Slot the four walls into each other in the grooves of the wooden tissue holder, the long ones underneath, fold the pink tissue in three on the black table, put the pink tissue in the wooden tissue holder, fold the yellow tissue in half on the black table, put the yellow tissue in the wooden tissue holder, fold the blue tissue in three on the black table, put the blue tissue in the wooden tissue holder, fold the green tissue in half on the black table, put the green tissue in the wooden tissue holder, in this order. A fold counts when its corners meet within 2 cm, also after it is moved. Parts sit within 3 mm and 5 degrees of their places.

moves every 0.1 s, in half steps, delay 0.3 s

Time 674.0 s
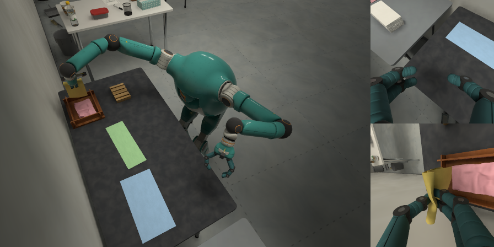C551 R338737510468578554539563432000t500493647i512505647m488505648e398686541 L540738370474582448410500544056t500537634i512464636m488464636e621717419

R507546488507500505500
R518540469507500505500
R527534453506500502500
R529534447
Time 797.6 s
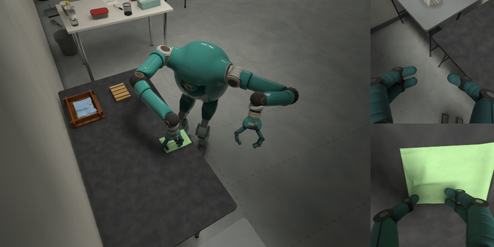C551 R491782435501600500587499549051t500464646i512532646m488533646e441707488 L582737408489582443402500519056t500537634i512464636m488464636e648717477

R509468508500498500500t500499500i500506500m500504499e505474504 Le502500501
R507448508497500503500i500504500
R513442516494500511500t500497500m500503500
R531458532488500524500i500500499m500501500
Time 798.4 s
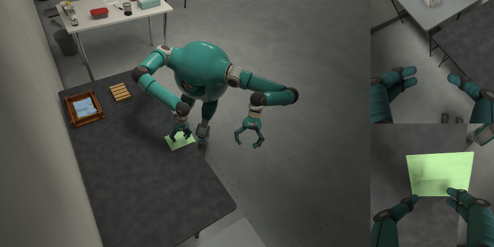C551 R501771443489599494586513549056t500463646i512536647m488536647e449694488 L582737408489582443402500519056t500537634i512464636m488464636e648717477

R553502555476502542500
R550514543479500539500
R545522531482500535500
R534524522487500526500
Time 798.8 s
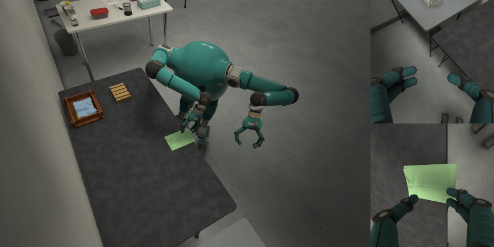C551 R512769455459588477577547544056t500463646i512536646m488536646e473687489 L582737408489582443402500519056t500537634i512464636m488464636e648717477

R524518514491500518500
R512510507494500511500
hold
R500500500
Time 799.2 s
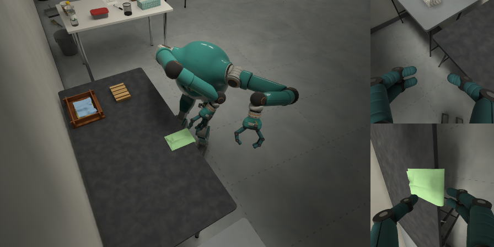C551 R520773461441573466563568537056t500463646i512536646m488536646e492691491 L582738408489582443402500519056t500537634i512464636m488464636e648717477

hold
hold
hold
hold
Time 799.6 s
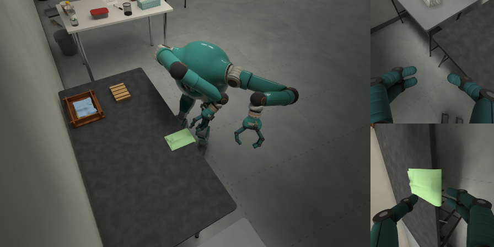C551 R521773462438571465561571535056t500463646i512536646m488536646e494691491 L582737408489582443402500519056t500537634i512464636m488464636e648717477

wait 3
R500520497495502506500t500501499m500499500
R498540493492502514500t500505499i500497500m500496500
R496556492491500518500t500504500m500497500
R492556488491500518500t500503500
R480542484492500514500t500508499i500493500m500494499
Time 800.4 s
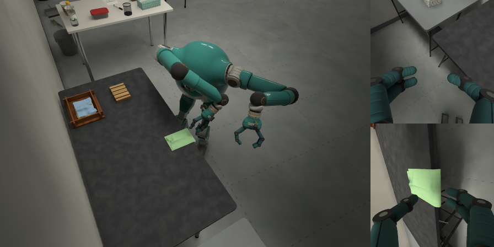C551 R521777461435567464558575533054t500465645i512536646m488535647e498695491 L582738408489582443402500519056t500537634i512464636m488464636e648717477

R468520479494500508500t500502500i500499500m500498500
R463506478t500506499i500495499m500495499
R467500481t500499501i500498501m500498501
R480494489501500498500t500502500i500498500m500498500
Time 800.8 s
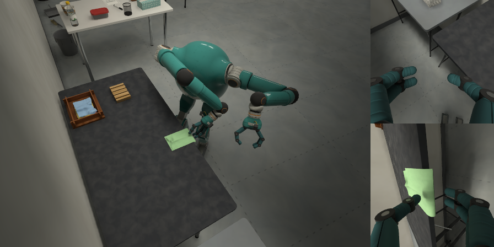C551 R516786458428557460550582528042t500471645i512531646m488530646e502703491 L582738408489582443402500519056t500537634i512464636m488464636e648717477

R494490498503500497500t500500501i500498501m500498501
R502486501t500502500i500499500m500498500
R502486501501500496500t500506499i500495499m500495499
R503486500501500496500t500501500i500499500m500499500
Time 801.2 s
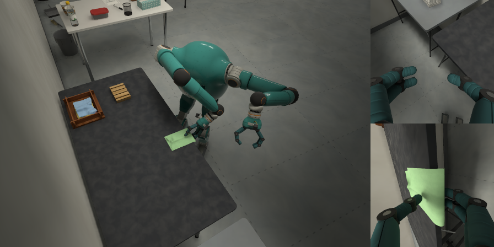C551 R512785455429558460551581528039t500472645i512529646m488528646e498701489 L582738408489582443402500519056t500537634i512464636m488464636e648717477

R502488501503500497500t500504499i500496499m500497499
R503488503503500497500t500502501i500498501m500498501
R503486503503500497500t500504501i500496501m500496501
R502486501503500497500i500496501m500496501
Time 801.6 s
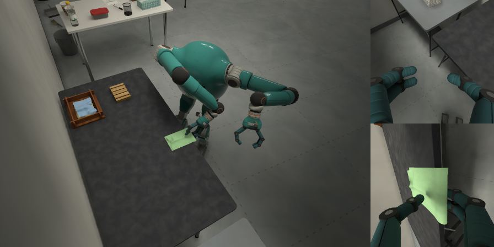C551 R512782456431560461553580529033t500475645i512526646m488526646e496698489 L582738408489582443402500519056t500537634i512464636m488464636e648717477

R502488501t500505500i500495500m500495500
R500492500501500496500t500501500i500497500m500498500
R497494497t500505499i500496499m500496499
R494498495503500497500t500504500i500496500m500496500
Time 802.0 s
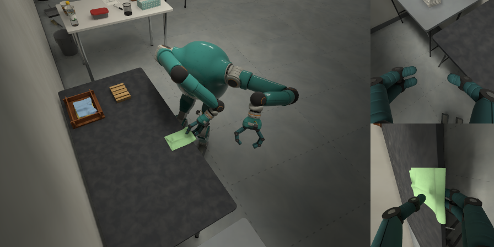C551 R513779456432562462554578531025t500479646i512521647m488521647e495696490 L582738408489582443402500519056t500537634i512464636m488464636e648717477

R494502495503500497500t500503499i500498499m500497499e494492501
R494502498t500506498i500495499m500495499e494494501
R496502499501500498500t500504500i500495500m500495500e493496499
R498502499503500497500
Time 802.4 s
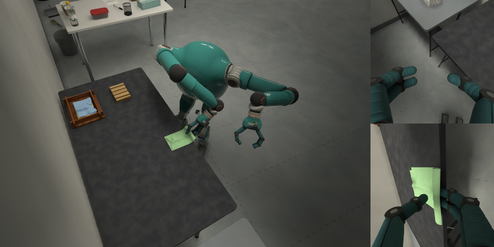C551 R512779455434565463557576532016t500484645i512517647m488517647e493694489 L582737408489582443402500519056t500537634i512464636m488464636e648717477

R501502498501500496500t500502502i500496501m500496501
Rt500503501i500495500m500495500
Rt500505500i500495500m500495500
Rt500506500i500494500m500494500
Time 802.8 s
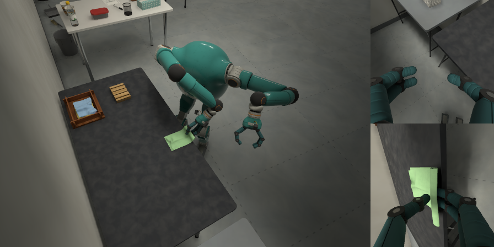C551 R512780455435567463558575532008t500488645i512513647m488513647e491694489 L582737408489582443402500519056t500537634i512464636m488464636e648717477

Rt500506500i500495500m500495500
Rt500505500i500495500m500494500
Rt500506499i500494499m500494499
Rt500503499i500493499m500493499
